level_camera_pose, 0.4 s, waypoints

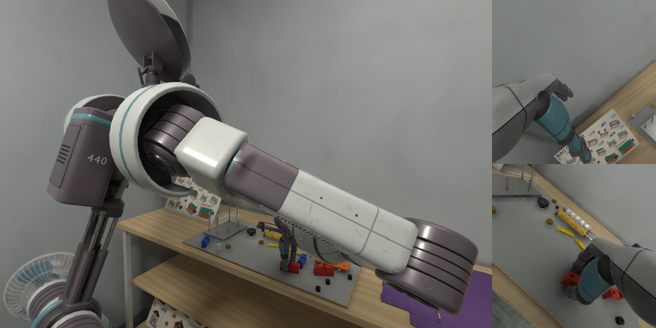R 178 515 902, 0 100 0, 36 0 93, 25, tips 21 35 153, 30 80 155, 6 81 154. L -242 -23 1483, 0 100 0, -68 0 -74, 119, tips 21 14 152, 30 -130 154, 6 -130 154. Camera 550, 1 14 99, 100 -4 0
R545629476500600500536500593025t500500500i500500500m500500500 L440494621500600500432500426119t500500500i500500500m500500500

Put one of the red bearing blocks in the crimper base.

R545629476500600500536500593013t500503500i500492500m500492500
